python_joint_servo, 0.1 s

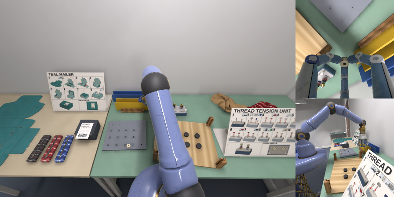R joints -1 49 -16 77 15 57 -16, 612 -85 113, -1 0 -100, 100 -4 -1, 18, tips 0 -18 132, 15 8 132, -15 8 132. Torso joints 579. Base. Camera 18 126 788, 69 -22 -69, -31 -95 0
arm.servo_j([-0.023, 0.853, -0.288, 1.344, 0.255, 0.990, -0.276])
arm.gripper.move(0.018)
arm.move_thumb(0.000, -0.018, 0.132)
arm.move_index(0.015, 0.008, 0.132)
arm.move_middle(-0.015, 0.008, 0.132)
torso.move(0.579)
base.move(0.000, 0.000, 0.000)

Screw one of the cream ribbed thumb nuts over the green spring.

arm.servo_j([0.092, 0.862, -0.250, 1.272, 0.213, 1.041, -0.495])
arm.gripper.move(0.003)
arm.move_thumb(0.000, -0.012, 0.128)
arm.move_index(0.008, 0.004, 0.127)
arm.move_middle(-0.007, 0.004, 0.128)
